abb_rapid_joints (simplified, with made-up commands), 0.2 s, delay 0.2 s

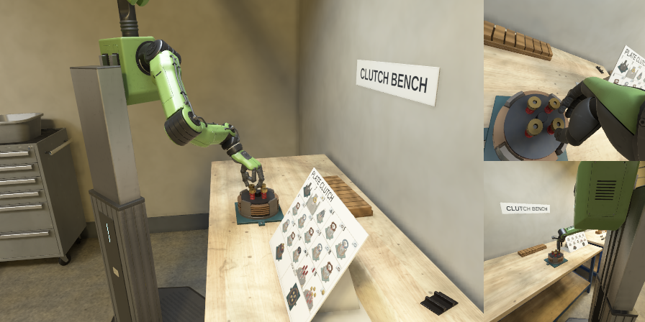R joints -39 48 124 -85 107, 244 -419 133, 1 1 -100, 24 -97 0, 27, tips 14 26 124, 24 67 125, 6 68 125, -10 40 66. Torso joints 931. Base. Camera -659 -1279 646, 67 67 -32, 70 -71 -5
MoveAbsJ [-38.9,47.6,123.7,-85.1,107.0], v10, fine, tool0;
g_MoveTo 26.6;
Set_thumb [14.2,25.9,123.9];
Set_index [23.8,67.3,125.4];
Set_middle [6.4,67.7,125.3];
Set_ring [-9.8,40.2,65.8];
Set_torso [931.2];
Set_base [0.0,0.0,0.0];

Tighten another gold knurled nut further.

MoveAbsJ [-38.4,46.4,122.1,-83.8,105.9], v40, fine, tool0;
g_MoveTo 27.0;
Set_thumb [14.4,26.0,123.9];
Set_index [23.9,68.0,125.4];
Set_middle [6.4,67.6,125.3];
Set_ring [-9.8,40.2,65.9];
Set_base [-0.2,0.0,0.0];
